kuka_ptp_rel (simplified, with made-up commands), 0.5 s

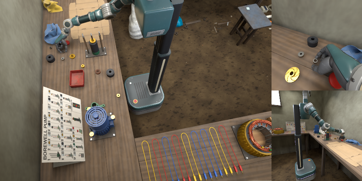R joints 33 24 -17 48 69 -46 -14, 657 -224 815, 0 50 -87, 100 1 0, 14, tips 15 26 124, 15 66 126, 7 44 74, -10 40 66, -22 39 60. Torso joints 814. Base. Camera 348 811 2036, -13 -41 -90, -97 24 3

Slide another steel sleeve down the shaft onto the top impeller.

PTP_REL {A1 0.37, A2 -0.07, A3 -0.01, A4 -0.39, A5 0.01, A6 -0.10, A7 -0.12}
GRIP(0.0)
SET_thumb({thumb_x -0.2, thumb_y 7.2, thumb_z 0.6})
SET_index({index_x 0.8, index_y -12.4, index_z 0.1})
